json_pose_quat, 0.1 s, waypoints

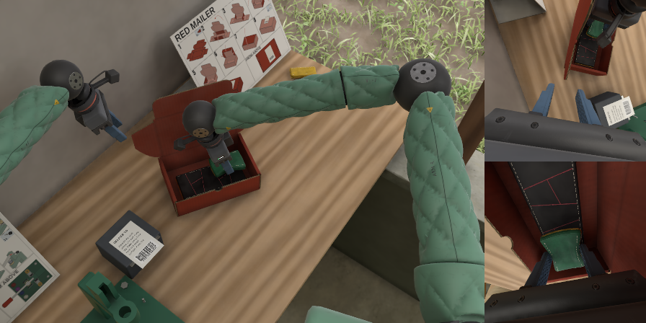R 772 -87 77, -1 -26 -96, 100 -4 0, 52. L 867 155 226, -5 -38 -92, -100 4 4, 40. Base. Camera 41 175 1149, 54 -23 -81, -40 -92 0
{"right": {"position": [0.772, -0.087, 0.077], "rotation": [0.092, 0.713, 0.688, -0.097], "gripper": 0.052}, "left": {"position": [0.867, 0.155, 0.226], "rotation": [0.153, 0.684, -0.703, 0.121], "gripper": 0.040}, "base": [0.000, 0.000, 0.000]}

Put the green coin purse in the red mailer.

{"right": {"position": [0.773, -0.088, 0.056], "rotation": [0.093, 0.696, 0.706, -0.091]}}
